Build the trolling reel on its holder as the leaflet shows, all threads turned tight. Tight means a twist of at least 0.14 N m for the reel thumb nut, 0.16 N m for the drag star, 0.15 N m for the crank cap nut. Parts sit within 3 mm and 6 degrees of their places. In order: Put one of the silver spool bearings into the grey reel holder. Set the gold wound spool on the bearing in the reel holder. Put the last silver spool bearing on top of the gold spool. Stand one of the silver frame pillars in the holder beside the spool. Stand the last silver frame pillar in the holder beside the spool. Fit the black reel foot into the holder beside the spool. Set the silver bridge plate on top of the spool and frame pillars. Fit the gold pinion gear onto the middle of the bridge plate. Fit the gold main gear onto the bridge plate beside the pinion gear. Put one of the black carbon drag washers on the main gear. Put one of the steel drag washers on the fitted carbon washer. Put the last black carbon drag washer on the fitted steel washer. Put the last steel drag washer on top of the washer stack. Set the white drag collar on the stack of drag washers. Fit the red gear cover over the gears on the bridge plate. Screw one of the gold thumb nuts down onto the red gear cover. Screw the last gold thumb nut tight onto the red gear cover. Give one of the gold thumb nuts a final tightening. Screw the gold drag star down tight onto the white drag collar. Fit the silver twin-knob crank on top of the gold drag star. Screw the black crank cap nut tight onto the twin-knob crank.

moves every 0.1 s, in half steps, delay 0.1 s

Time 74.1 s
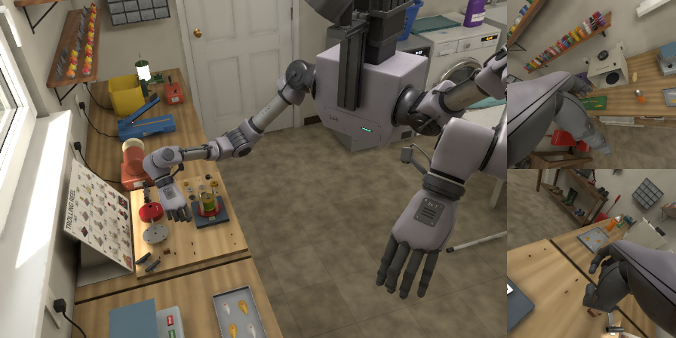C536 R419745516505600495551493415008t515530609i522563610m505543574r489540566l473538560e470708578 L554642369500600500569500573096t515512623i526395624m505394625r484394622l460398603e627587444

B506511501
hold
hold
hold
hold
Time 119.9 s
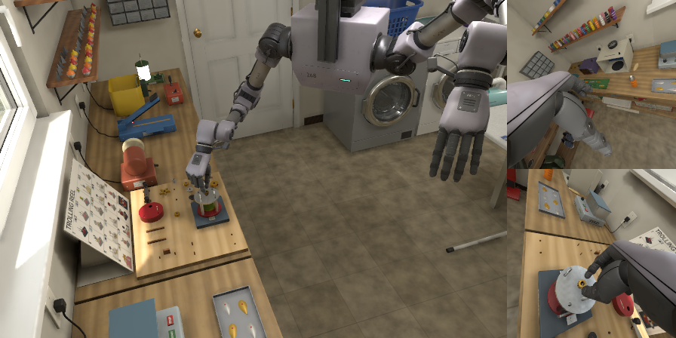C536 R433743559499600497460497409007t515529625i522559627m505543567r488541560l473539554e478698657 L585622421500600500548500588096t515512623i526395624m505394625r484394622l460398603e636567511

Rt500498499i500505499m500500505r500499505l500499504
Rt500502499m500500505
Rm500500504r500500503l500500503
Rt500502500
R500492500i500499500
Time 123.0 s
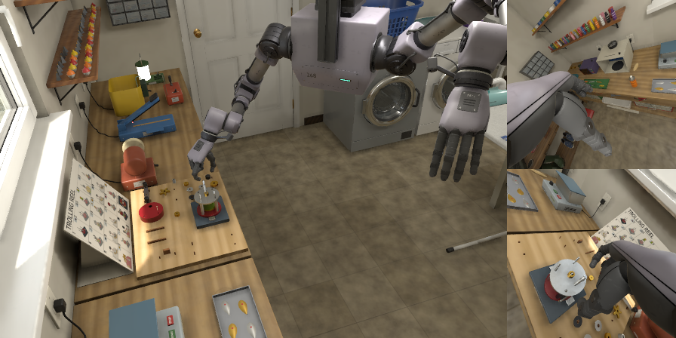C536 R434735570499600498430497428037t515509618i524579613m505543574r489540566l473538560e478693666 L585622421500600500548500588096t515512623i526395624m505394625r484394622l460398603e637567511

R503520540500538500500t500508500i499491496m500500499r500500499l500500499
R503522540502538500500t500500499i500499499m500500501r500500501l500499500
R503522540502536500500t500500499i500499500r500500501l500500501
R501524540502538500500t501512495i499490497m500500498r500500499l500500499
R501524540500538500500t500499499i500501501m500501500r500499500l500501500
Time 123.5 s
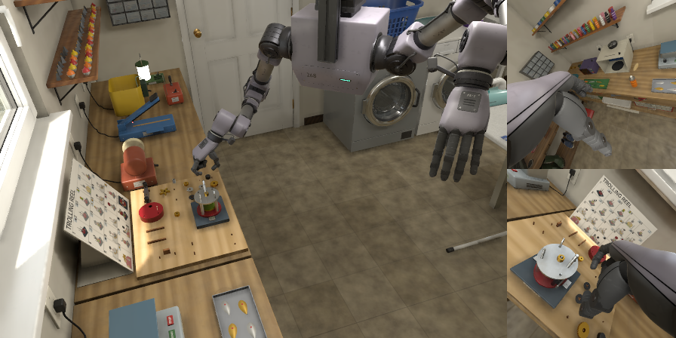C536 R434740581498600498410498457027t515517610i523574609m505543574r489540566l473537560e489696668 L585622421500600500548500588096t515512623i526395624m505394625r484394622l460398603e637567511

R503526538500538502500t500500499i500502501
R501528540502536502500t500494500i501507502m500500501r500500501l500500501
R503530538502536500500
R501532540500536500500
R503538540500538500500
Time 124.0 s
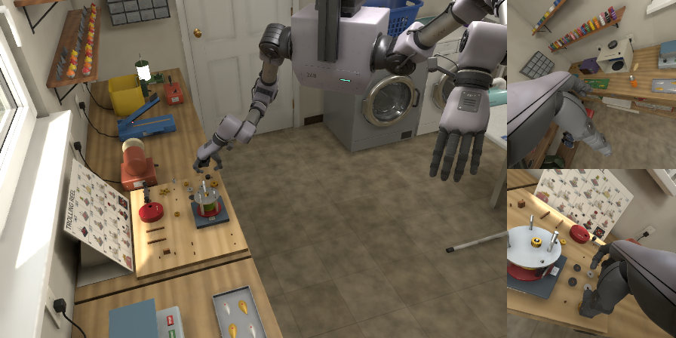C536 R434747592498600500400498491026t516518608i523575609m505544574r489540566l473538560e498698667 L585622421500600500548500588096t515512623i526395624m505394625r484394622l460398603e637567511

R501542540500538500500
R500546536500536500500
R503552538502536500500
R502560534502532500500
R501562526500526500500
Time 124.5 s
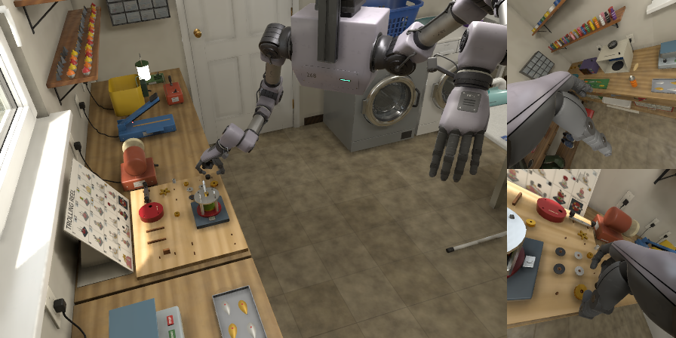C536 R435759603498600500403498526027t516517608i523575610m505544574r489540566l473538560e503700665 L585622421500600500548500588096t515512623i526395624m505394625r484394622l460398603e637567511

R500554516500516500500
R501540506500508500500
R500522502
hold
hold
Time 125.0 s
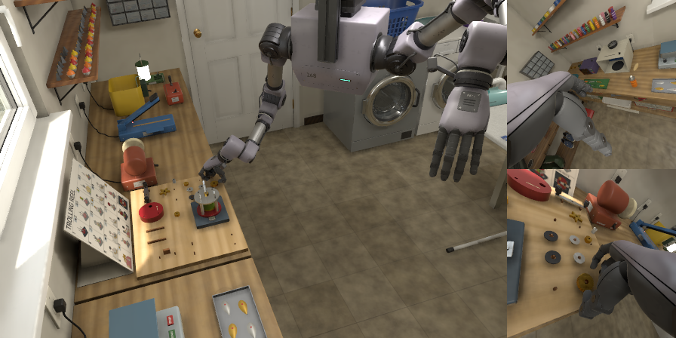C536 R435772606498600500408498539027t516517608i523575610m505544574r489540566l473538560e506703661 L585622421500600500548500588096t515512623i526395624m505394625r484394622l460398603e636567511

hold
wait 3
R500510500
R498522498
R498524498
R500520498
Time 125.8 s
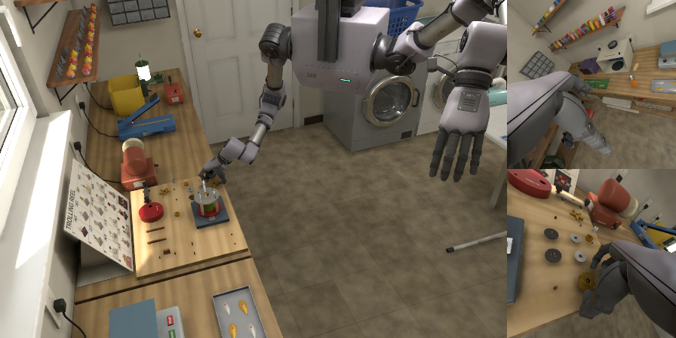C536 R435774607498600501408498539027t516517608i523575610m505544574r489540566l473538560e506703660 L585622421500600500548500588096t515512623i526395624m505394625r484394622l460398603e636567511

hold
R500504500
hold
hold
Rt500503500i500498500
Rt500507500i500495500
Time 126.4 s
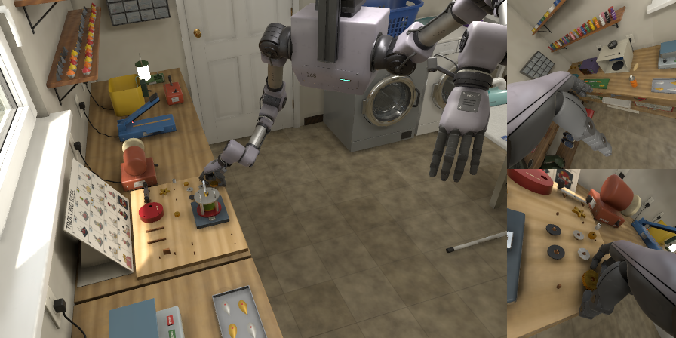C536 R435777606498600500408498539027t516517608i523575610m505544574r489540566l473538560e506704659 L585622421500600500548500588096t515512623i526395624m505394625r484394622l460398603e636567511

hold
Ri500495500
Rt500497500i500495500
Ri500495500
Ri500495500
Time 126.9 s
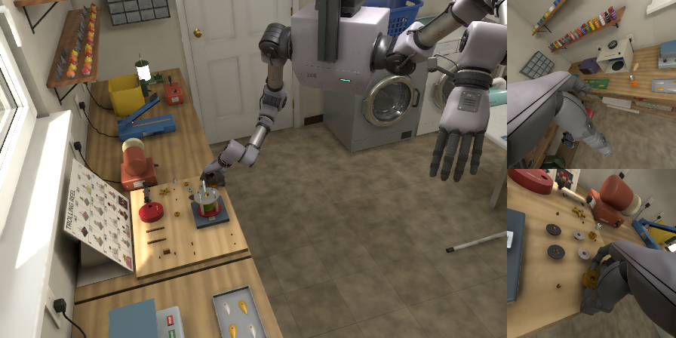C536 R435777606498600500408498539019t516521608i523567610m505544574r489540566l473538560e506704659 L585622421500600500548500588096t515512623i526395624m505394625r484394622l460398603e637567511

Ri500495500
Rt500502500i500499500
Rt500505499i500498498m500500499r500500499l500500499
R502498500t500507499i500497498m500500497r500500497l500500497
R500490500i500495498
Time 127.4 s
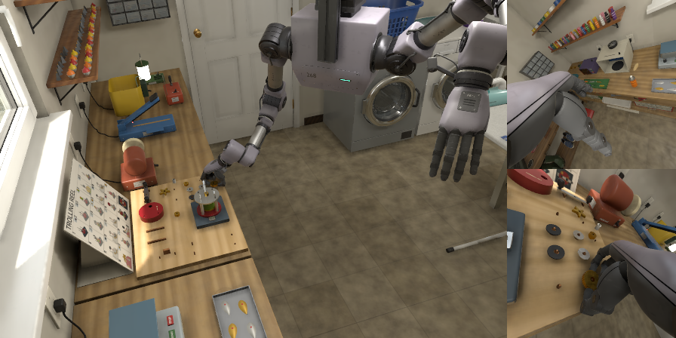C536 R435777606498600500408498539018t515522608i523565610m505544573r489540566l473538559e506704659 L585622421500600500548500588096t515512623i526395624m505394625r484394622l460398603e636567511

R500478498i500493498m500500497r500500497l500500497
R499462492m500500497r500500497
R498448482500498500500i499494497m500500497r500500497l500500498
R496438464
R496430448500498500500m500500497r500501497l500500498
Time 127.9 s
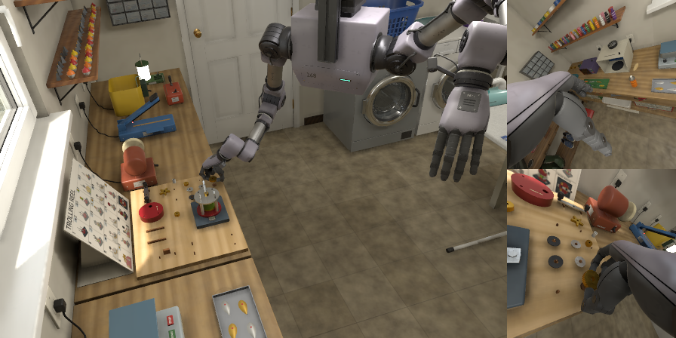C536 R435767604498600500408498538016t515523609i523565610m505544568r489540561l473538555e505703660 L585622421500600500548500588096t515512623i526395624m505394625r484394622l460398603e637567511

R496426436500496500500
R496424432t501503498m500500497r500501497l500501498
R495424428500496500500
R495428426m500501498r500501498l500501498
R495434424500496500500
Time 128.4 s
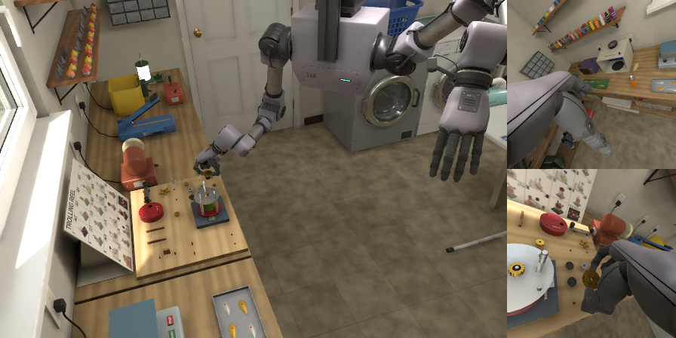C536 R434746586498600500406498535016t515524609i523565610m505544565r488541557l473539553e504709646 L585622421500600500548500588096t515512623i526395624m505394625r484394622l460398603e636567511

R495444426500496500500
R496462436m500500499r500501500l500501499
R497480444500498500500
R497502462
R498516482500498500500
